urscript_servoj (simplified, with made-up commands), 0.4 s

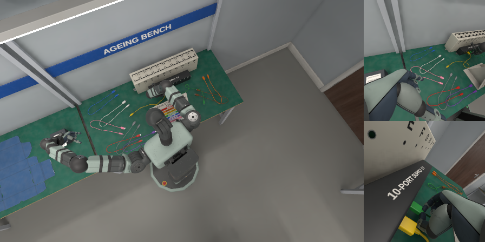R joints 89 5 27 72 69 -3 93, 490 -311 832, 23 -14 -96, -32 -95 6, 0, tips 13 32 90, 16 45 92, 6 38 53, -9 36 47. L joints 144 48 -8 69 -4 -79 -16, 450 420 1145, -54 -60 -59, -81 18 55, 60, tips 12 11 103, 13 -88 104, 5 -37 62, -8 -34 55. Torso joints 827. Base. Camera -187 114 2523, 22 -20 -95, -62 -79 2
right: servoj([1.5520, 0.0863, 0.4647, 1.2544, 1.2039, -0.0501, 1.6297])
right: rq_move(255)
right: set_thumb([0.013, 0.032, 0.090])
right: set_index([0.016, 0.045, 0.092])
right: set_middle([0.006, 0.038, 0.053])
right: set_ring([-0.009, 0.036, 0.047])
left: servoj([2.5059, 0.8305, -0.1353, 1.2071, -0.0770, -1.3731, -0.2726])
left: rq_move(64)
left: set_thumb([0.012, 0.011, 0.103])
left: set_index([0.013, -0.088, 0.104])
left: set_middle([0.005, -0.037, 0.062])
left: set_ring([-0.008, -0.034, 0.055])
set_torso([0.827])
set_base([0.000, 0.000, 0.0000])

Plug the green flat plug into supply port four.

right: servoj([1.5636, 0.0978, 0.4746, 1.3101, 1.2108, -0.0254, 1.6667])
right: set_thumb([0.015, 0.039, 0.086])
right: set_index([0.018, 0.036, 0.086])
right: set_ring([-0.009, 0.037, 0.047])
left: servoj([2.5216, 0.8320, -0.1488, 1.2191, -0.0774, -1.3700, -0.2770])
left: rq_move(65)
left: set_thumb([0.012, 0.010, 0.103])
left: set_index([0.012, -0.089, 0.104])
set_base([0.000, 0.000, 0.0005])
